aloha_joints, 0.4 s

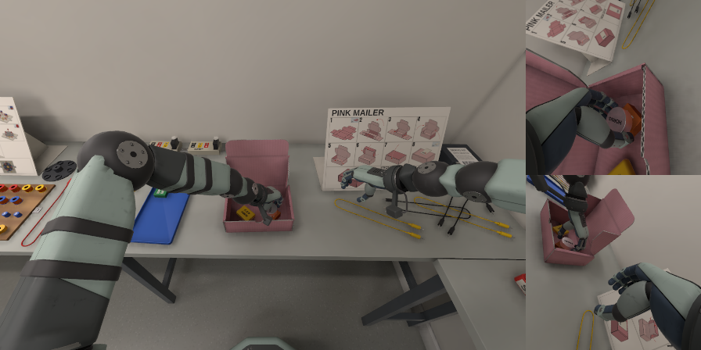R joints 152 46 4 116 0 -7 -68, 506 -251 975, 14 10 -99, 78 61 17, 40, tips 13 13 105, 17 65 105, 3 66 105, -10 66 102. L joints 111 2 36 90 11 6 -43, 539 -30 839, 0 0 -100, -72 70 0, 47, tips 12 -9 105, 18 -69 105, 3 -69 105, -11 -64 102. Torso joints 714. Base. Head 0 47. Camera 135 -2 1447, 68 0 -73, 0 -100 0
[1.945, 0.038, 0.625, 1.574, 0.184, 0.100, -0.744, 0.59, 0.012, -0.009, 0.105, 0.018, -0.069, 0.105, 0.003, -0.069, 0.105, -0.011, -0.064, 0.102, 2.644, 0.808, 0.078, 2.019, -0.007, -0.128, -1.192, 0.50, 0.013, 0.013, 0.105, 0.017, 0.065, 0.105, 0.003, 0.066, 0.105, -0.010, 0.066, 0.102, 0.714, 0.000, 0.000, 0.000, -0.001, 0.821]

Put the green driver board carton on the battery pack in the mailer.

[1.945, 0.038, 0.625, 1.574, 0.184, 0.100, -0.744, 0.70, 0.012, -0.004, 0.105, 0.017, -0.074, 0.105, 0.003, -0.073, 0.105, -0.011, -0.073, 0.102, 2.645, 0.807, 0.078, 2.019, -0.007, -0.127, -1.192, 0.50, 0.013, 0.013, 0.105, 0.018, 0.066, 0.106, 0.003, 0.066, 0.105, -0.011, 0.066, 0.102, 0.714, 0.000, 0.000, 0.000, -0.001, 0.821]
